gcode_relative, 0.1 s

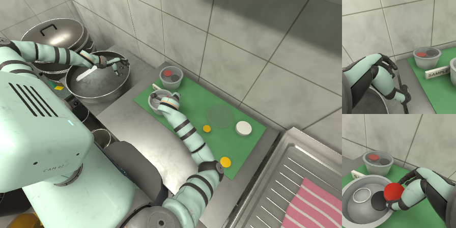R 460 105 127, 3 49 -87, 100 -6 0, 30, tips 13 9 104, 13 67 106, 5 38 53. L 432 416 151, 21 -56 -80, -98 -17 -14, 29, tips 13 -11 91, 13 -68 92, 5 -37 63. Base. Camera 129 -221 803, 35 34 -87, 66 -75 -3

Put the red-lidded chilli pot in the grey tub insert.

T1 G91 G1 X-2.7 Y20.7 Z-1.4 A0.0 B0.0 C3.1 S14.9
